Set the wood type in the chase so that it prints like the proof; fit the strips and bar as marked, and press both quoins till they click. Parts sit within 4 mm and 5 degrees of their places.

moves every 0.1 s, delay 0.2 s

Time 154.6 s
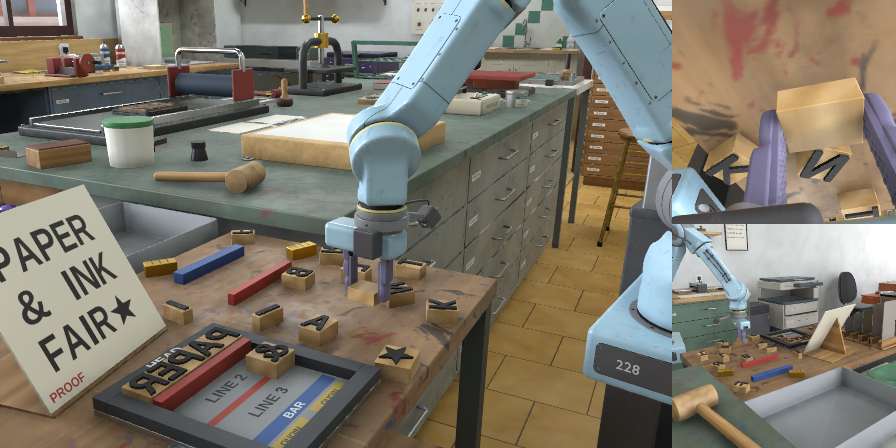C517 R514585448500600500418500558041e568476464

R461500450500496500500
R460501449501496500500
R461501450501496501500
R465501453500496501500
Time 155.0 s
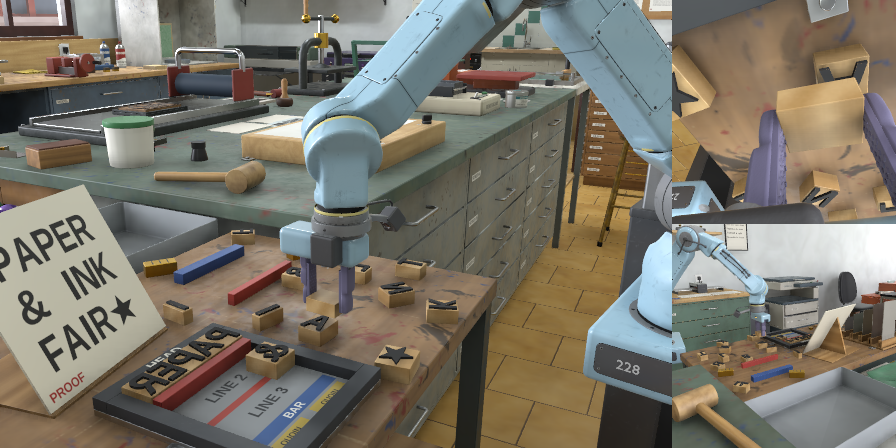C517 R499582429500600500415500553041e560484454

R470502460500497500500
R478505473500498500500
R488507484
R495505494
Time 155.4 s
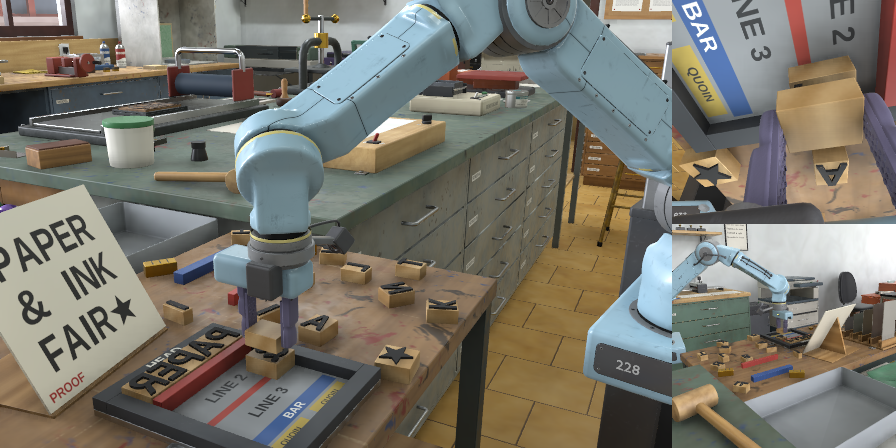C517 R485583409500600502412499548041e550498441

hold
hold
hold
R500505501
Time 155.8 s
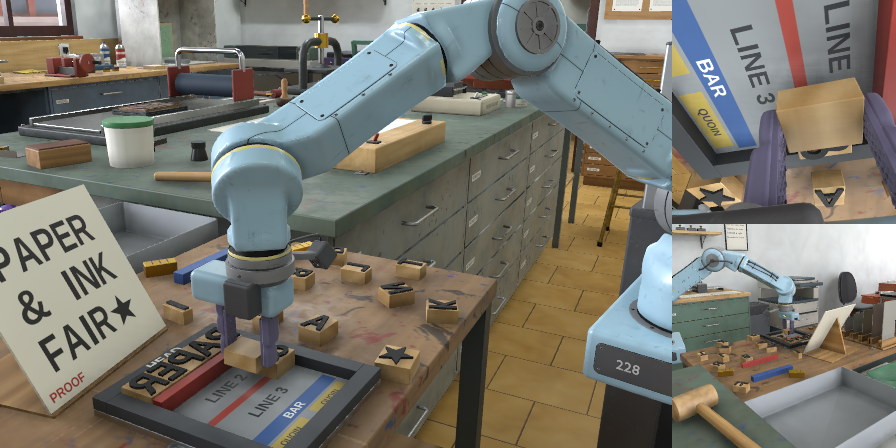C517 R481585405500600501412499547041e548502438

R501511501
R501515501
R501514501
R501509503
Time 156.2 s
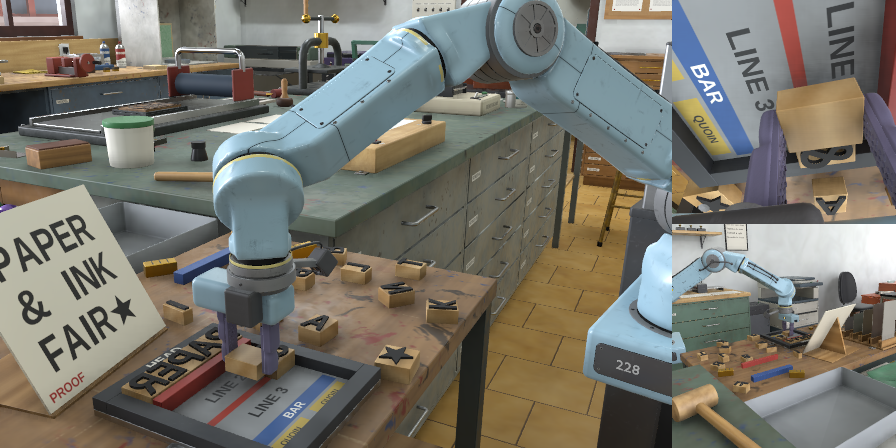C517 R481588405500600501412499547041e547503438

R502505504
R501502503
R500502501500500500510
hold
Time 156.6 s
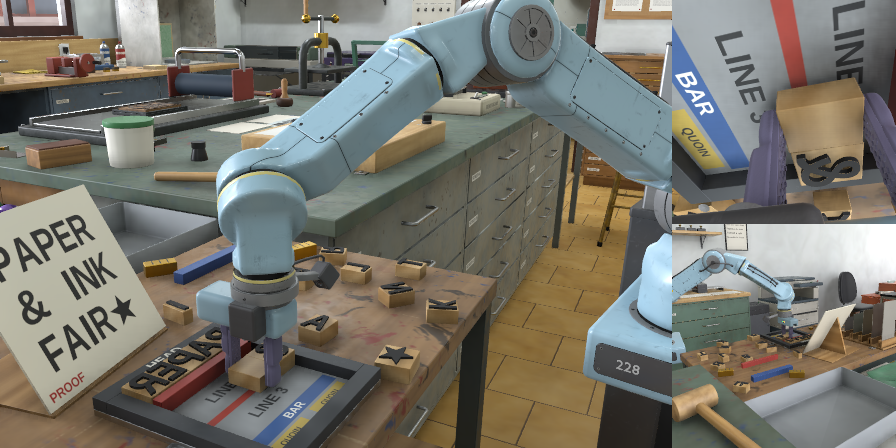C517 R482591406500600501412499547041e546504439

R500501500500500500503
hold
R500500500
hold
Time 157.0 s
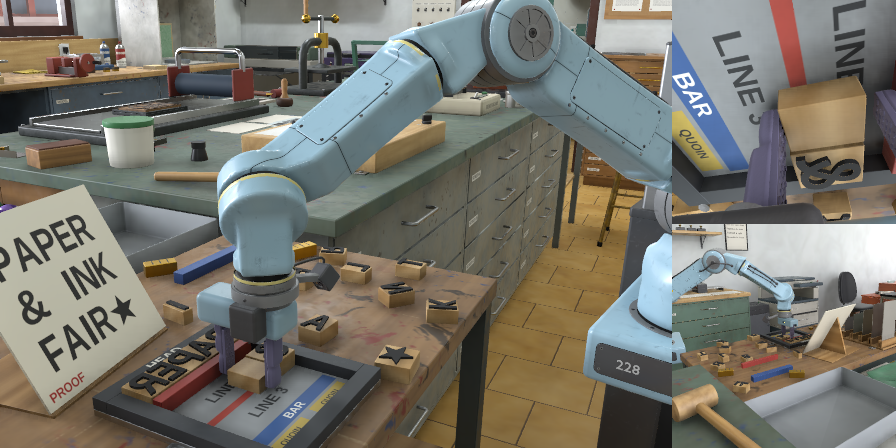C517 R482592406499600501412499547044e546504439

R500499500
R501494500
R501487500e502494505
R500479503500497500500
R499476509500493500509
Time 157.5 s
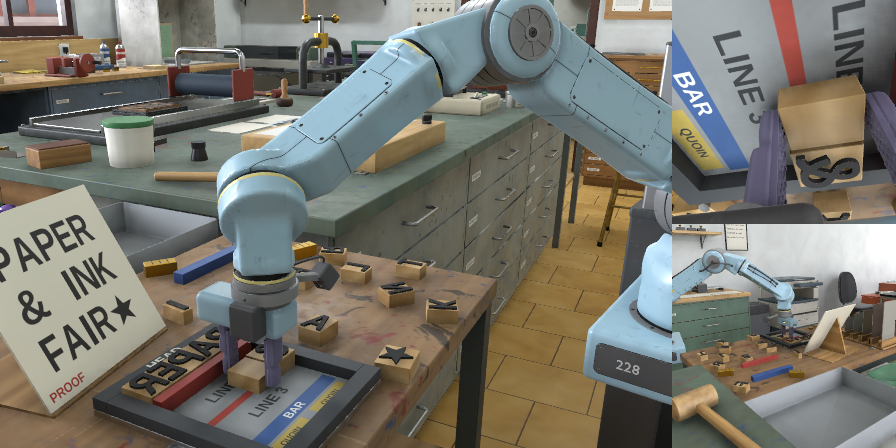C517 R482590406500600501412499547045e547503440

R499481522500483500500
R498489537499472500500
R497496549499463500500
R498499554499458500500
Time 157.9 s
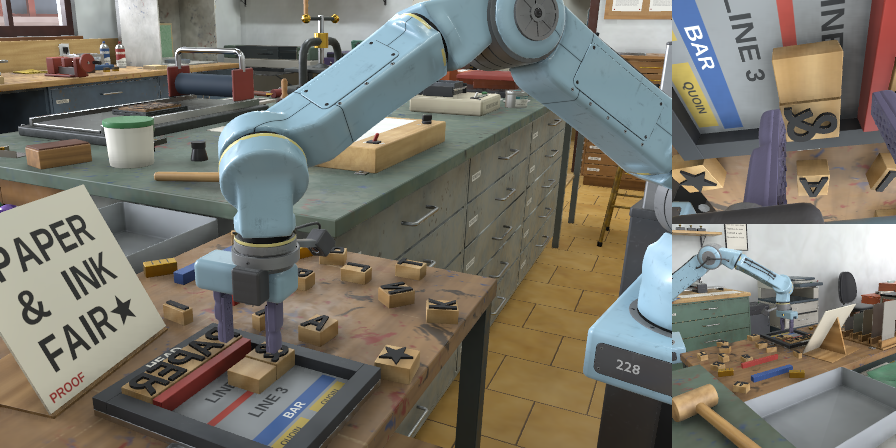C517 R482582410499600501406499535054e548499444

R498500556499456500500
R497500557499455499500
R497500552500459500500
R498501546500464500500
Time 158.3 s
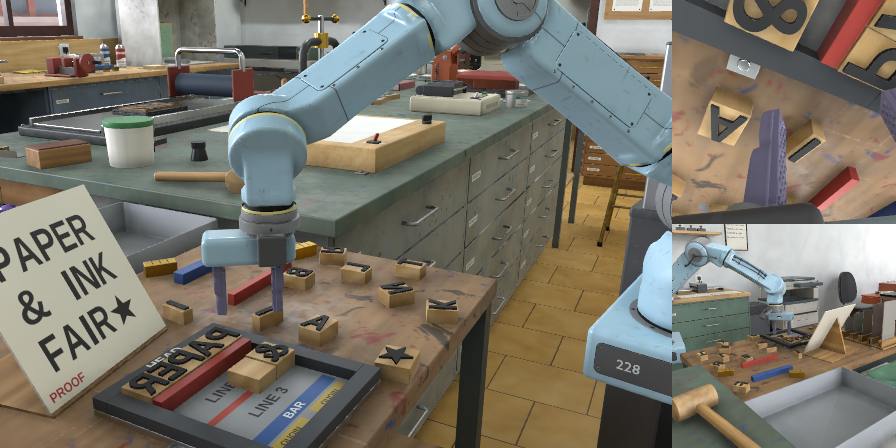C517 R481581433499600500403499476054e548495462

R499501533500474500500
R499503520500484500500
R499503509500492500500
R500502503
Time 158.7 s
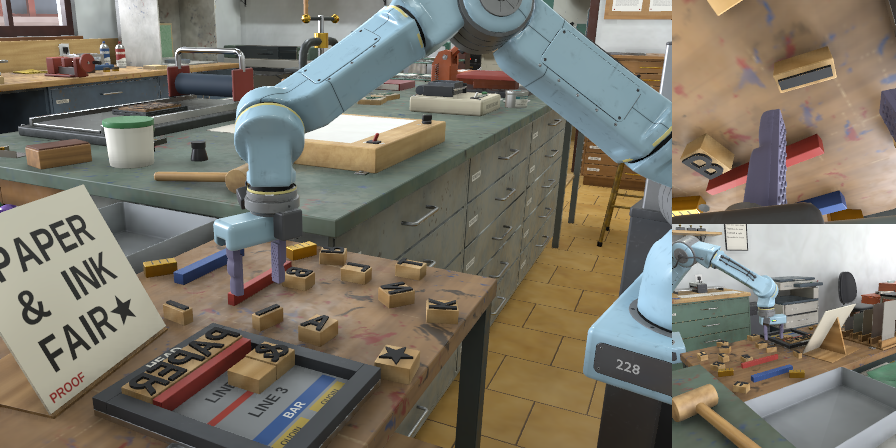C517 R480581453500600500428500431054e549496476

hold
hold
R502503498500500500497
R503507495
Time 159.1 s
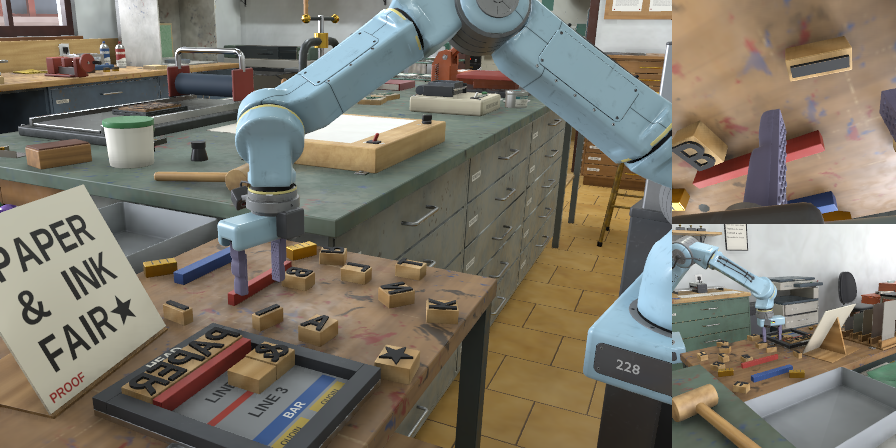C517 R479582455500600500433500426054e549496478

R504515494
R504521494
R503522496
R501517498
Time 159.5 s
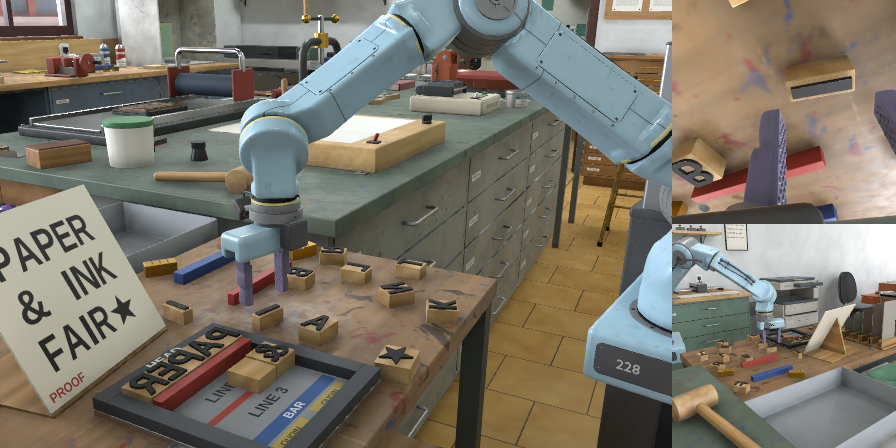C517 R481587453500600500433500426051e548497477

R499511499
R498506498500500500486
R499503499
R500501500
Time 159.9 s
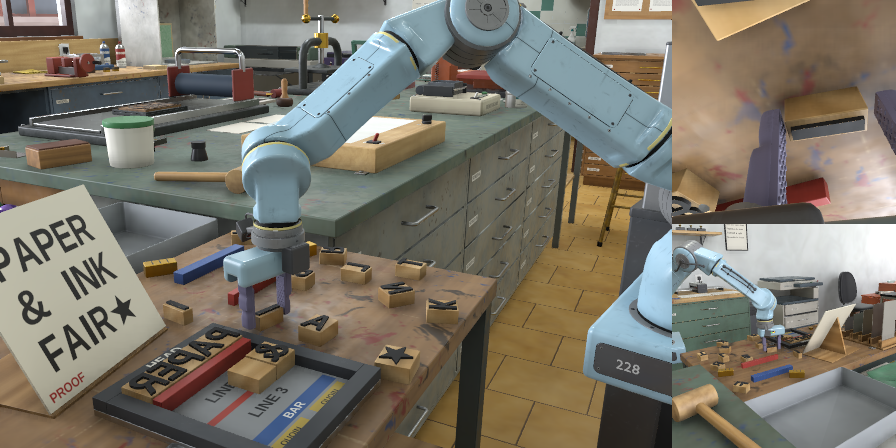C517 R481593452500600500433500426051e546500477

hold
hold
R500500500500500500493
R500499500500500500504
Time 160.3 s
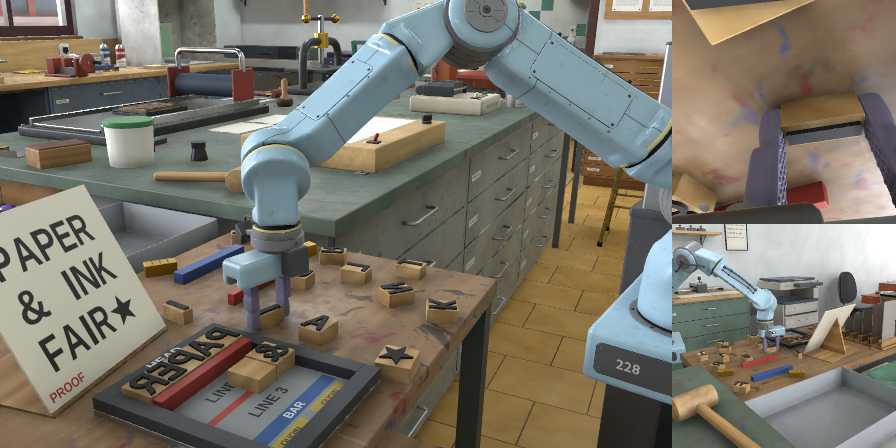C517 R481594452500600500433500426041e545501477

R500493500
R500486499
R499478494500504500500
R499474487500509500500
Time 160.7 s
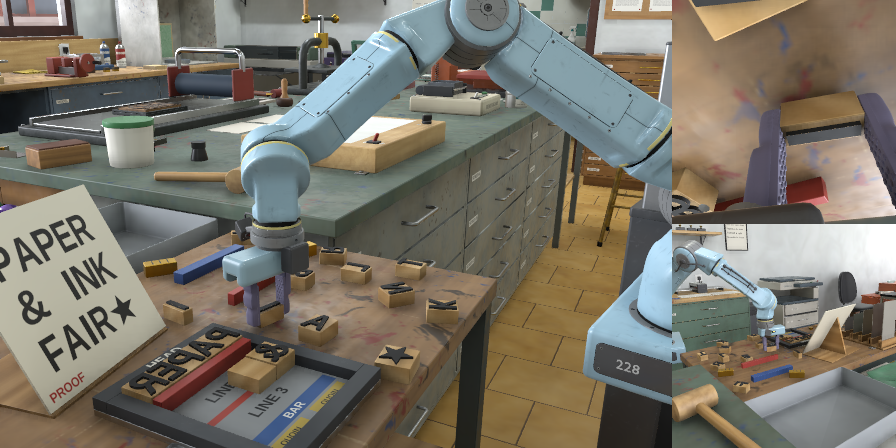C517 R481592452500600500433500426041e546500477

R498480472500520500500
R497489457500531500500
R497497445501539499500
R497499440501543500500
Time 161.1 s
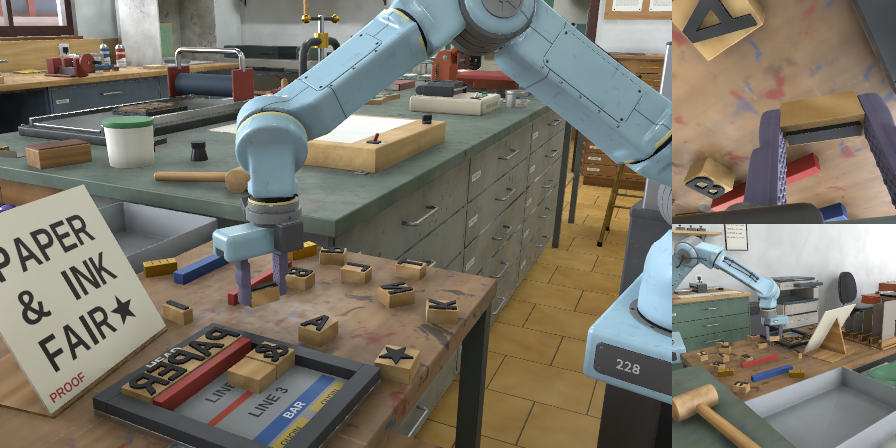C517 R480583443500600500418499442041e548496472

R497501439501544500500e496512455
R496501440501544500500e496515456
R496501446501540500500
R497502453501534501500
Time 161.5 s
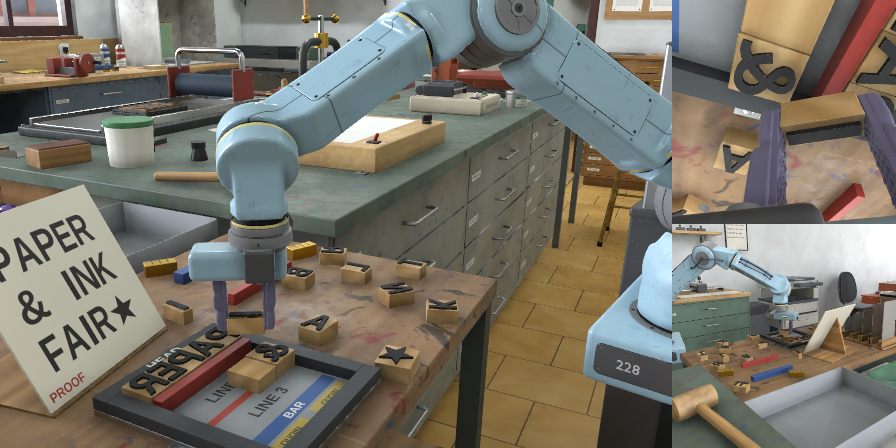C517 R479582418500600500400500502041e547499453

R499505468500524500500
R499506482500513500500
R499504494500506500500
R500502498
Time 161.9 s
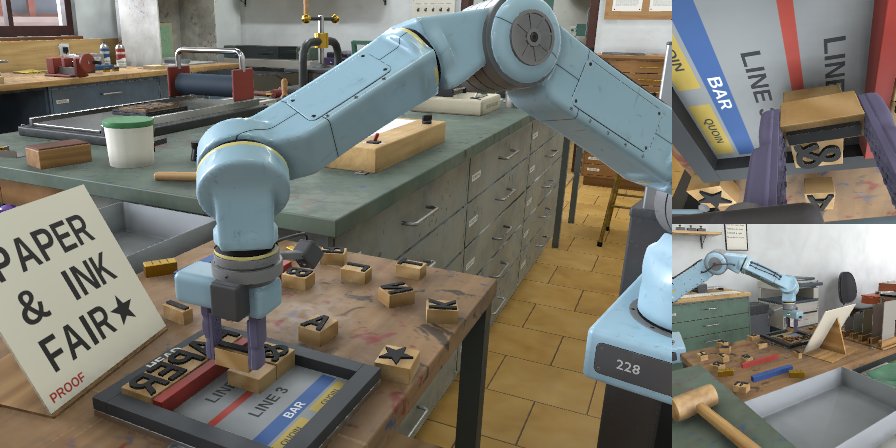C517 R478584400500600501410499544041e546506437

hold
hold
R500506501
R500512501
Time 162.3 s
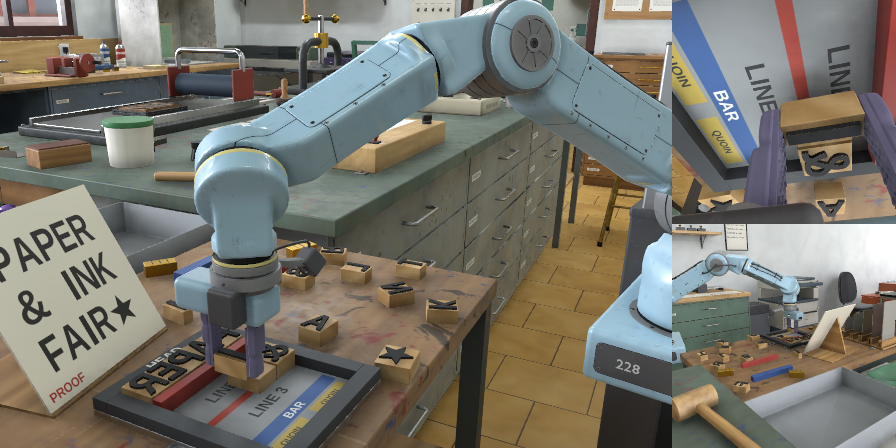C517 R478585399500600501412499547041e546507436

R501515501499500500500
R501513502
R501509503
R502506503
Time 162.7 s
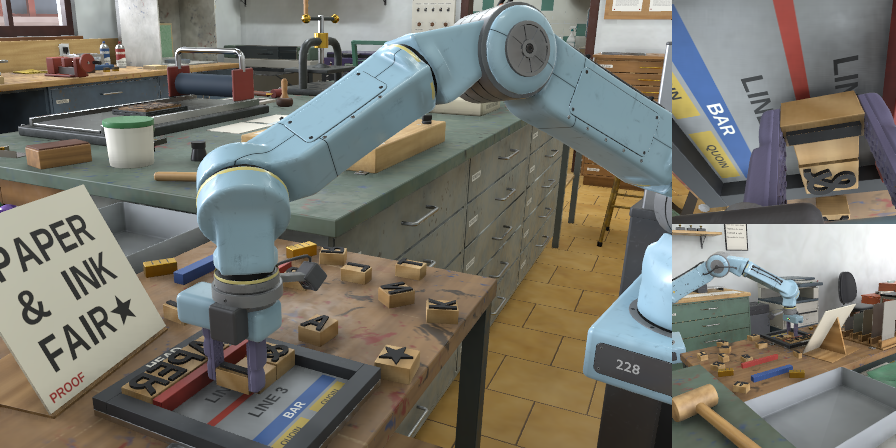C517 R479590400500600500412500547041e545508436

hold
R500501501500500500510
hold
R500501500
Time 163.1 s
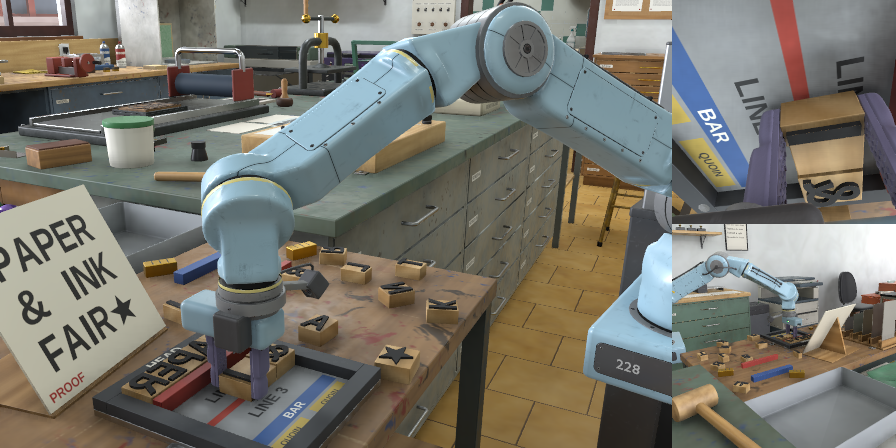C517 R479592400500600500412500547041e544508436

hold
hold
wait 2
R499500500500500500494
hold
